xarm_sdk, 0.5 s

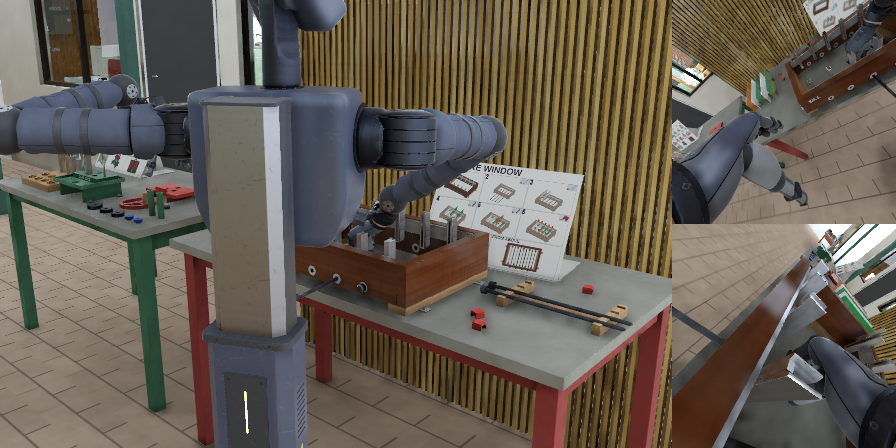R 542 -19 53, 7 -3 -100, 45 89 0, 5, tips 15 36 124, 23 55 126, 6 56 125, -10 40 61, -21 40 56. L 340 419 333, 0 0 -100, -95 30 0, 96, tips 15 12 123, 21 -106 124, 4 -106 125, -13 -107 122, -28 -104 102. Base. Camera -1161 -470 683, 92 28 -28, 29 -96 -1
right.set_servo_cartesian([541.7, -19.3, 53.3, 179.8, 4.6, 153.0])
right.set_gripper_position(41)
right.move_thumb(15.1, 35.9, 124.0)
right.move_index(23.3, 55.3, 126.1)
right.move_middle(5.8, 55.7, 124.7)
right.move_ring(-9.5, 40.4, 61.2)
right.move_little(-20.7, 39.6, 56.0)
left.set_servo_cartesian([340.0, 419.2, 332.8, 179.9, 0.0, -107.3])
left.set_gripper_position(850)
left.move_thumb(15.1, 12.0, 123.1)
left.move_index(21.1, -105.7, 124.2)
left.move_middle(4.0, -106.2, 125.3)
left.move_ring(-12.5, -106.9, 121.5)
left.move_little(-28.1, -104.4, 102.2)
base.move(0.0, 0.0, 0.0)

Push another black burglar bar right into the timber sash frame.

right.set_servo_cartesian([548.6, -22.2, 49.1, 179.9, 1.6, 153.2])
right.set_gripper_position(0)
right.move_thumb(17.3, 56.0, 116.4)
right.move_index(21.0, 43.7, 121.8)
right.move_middle(5.2, 48.1, 121.2)
right.move_ring(-9.5, 40.9, 57.5)
right.move_little(-20.9, 40.1, 53.4)
left.set_servo_cartesian([340.2, 419.2, 332.8, 179.9, 0.1, -107.3])
